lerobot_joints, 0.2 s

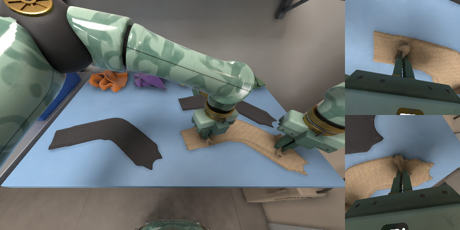R joints 119 86 -97 136 -124 110 -128, 399 -347 822, 1 0 -100, -61 -79 -1, 4. L joints 129 -10 -107 90 135 -84 133, 440 -116 821, 0 -1 -100, 27 -96 1, 4. Torso joints 142. Base. Head 0 50. Camera 240 0 1167, 64 0 -77, 0 -100 0
{"right_j1.pos": 118.8, "right_j2.pos": 85.6, "right_j3.pos": -97.1, "right_j4.pos": 135.9, "right_j5.pos": -123.9, "right_j6.pos": 110.4, "right_j7.pos": -128.0, "right_grip.pos": 4, "left_j1.pos": 129.1, "left_j2.pos": -9.5, "left_j3.pos": -106.8, "left_j4.pos": 89.7, "left_j5.pos": 134.9, "left_j6.pos": -83.7, "left_j7.pos": 132.9, "left_grip.pos": 4, "t1.pos": 142.5, "forward.pos": 0.0, "left.pos": 0.0, "turn_left.pos": 0.0, "pan.pos": 0.0, "tilt.pos": 50.0}

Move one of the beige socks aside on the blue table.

{"right_j1.pos": 118.5, "right_j2.pos": 85.7, "right_j3.pos": -97.2, "right_j4.pos": 135.7, "right_j5.pos": -124.0, "right_j6.pos": 110.0, "right_j7.pos": -128.1, "right_grip.pos": 0, "left_j1.pos": 128.9, "left_j2.pos": -9.5, "left_j3.pos": -107.0, "left_j4.pos": 89.8, "left_j5.pos": 134.6, "left_j6.pos": -83.6, "left_j7.pos": 132.9, "left_grip.pos": 0, "t1.pos": 142.5, "forward.pos": 0.1, "left.pos": 0.1, "turn_left.pos": 0.0, "pan.pos": 0.0, "tilt.pos": 50.0}
